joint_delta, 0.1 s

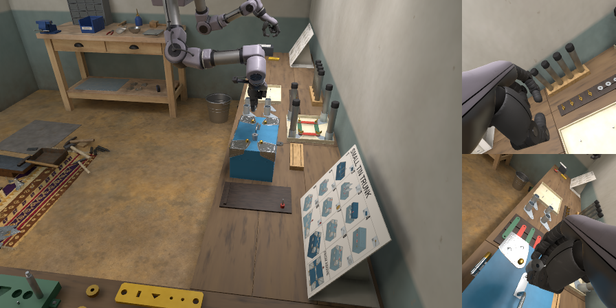R joints 9 35 88 72 -96 -86, 416 -388 1047, 1 0 -100, 1 100 0, 17, tips 15 29 124, 22 61 125, 5 61 126, -12 43 56, -28 40 50. L joints -3 24 123 14 -79 17, 460 359 1163, 5 0 -100, -100 -8 -5, 7, tips 15 -31 108, 22 -62 109, 5 -43 74, -11 -40 66, -27 -38 59. Torso joints 717. Base. Camera 491 -1648 1623, -11 83 -55, 99 14 0

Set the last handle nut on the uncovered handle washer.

R617415351392404343485t502517495i499492497m500490495r500499501l500499501 L499501500502501501501t500499500i500500500m500500500r500500499l500500500 B500500500
